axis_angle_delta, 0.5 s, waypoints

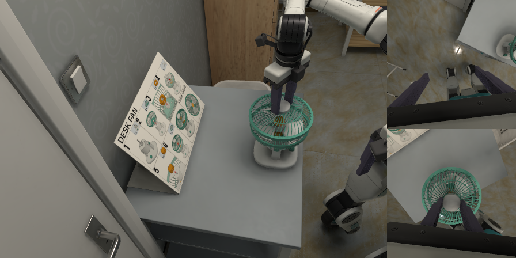R 369 -285 242, 0 0 -100, -94 -34 0, 47. L 361 94 326, 0 0 -100, 0 -100 0, 128. Base. Camera 754 259 926, -13 -63 -76, -94 33 -12

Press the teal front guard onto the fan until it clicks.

right position: 0.0 0.0 -0.5; rotation: 0.57 -0.72 -0.41 0.2; gripper: 3.8
left position: 0.0 0.0 0.0
base: 0.0 0.0 0.0
